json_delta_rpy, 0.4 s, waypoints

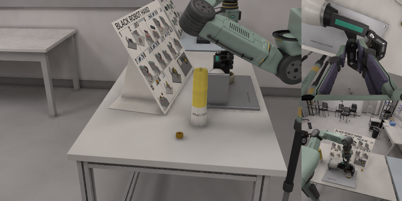R 422 -288 211, 1 1 -100, 31 -95 0, 21. Base. Camera 512 1155 609, 15 -89 -43, -99 -16 -2

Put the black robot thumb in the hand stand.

{"arm": {"position": {"x": -21.6, "y": -14.2, "z": -14.5}, "rotation": {"roll": -0.3, "pitch": 0.2, "yaw": 9.6}, "grip": 0.00}, "base": {"forward": -0.1, "left": -0.1, "turn_left": 0.0}}
